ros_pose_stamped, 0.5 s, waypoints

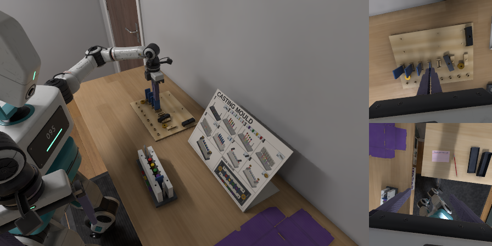R 320 -300 314, 0 0 -100, -82 -57 0, 128. L 392 504 109, 0 0 -100, 56 -83 0, 5. Base. Camera 599 -490 822, -4 74 -67, 100 6 0
right_pose: {position: {x: 0.3196, y: -0.3001, z: 0.3136}, orientation: {x: 0.887, y: -0.462, z: 0.000, w: 0.001}}
right_gripper: {position: 0.1280}
left_pose: {position: {x: 0.3920, y: 0.5038, z: 0.1086}, orientation: {x: 0.956, y: 0.292, z: 0.001, w: 0.001}}
left_gripper: {position: 0.0047}
base: {forward: 0.0000, left: 0.0000, turn_left: 0.000}

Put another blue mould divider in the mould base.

right_pose: {position: {x: 0.3195, y: -0.3001, z: 0.3134}, orientation: {x: 0.887, y: -0.462, z: 0.000, w: 0.002}}
left_pose: {position: {x: 0.4151, y: 0.3524, z: 0.1552}, orientation: {x: 0.959, y: 0.284, z: 0.002, w: 0.001}}
left_gripper: {position: 0.0000}
base: {forward: 0.0001, left: 0.0000, turn_left: 0.000}
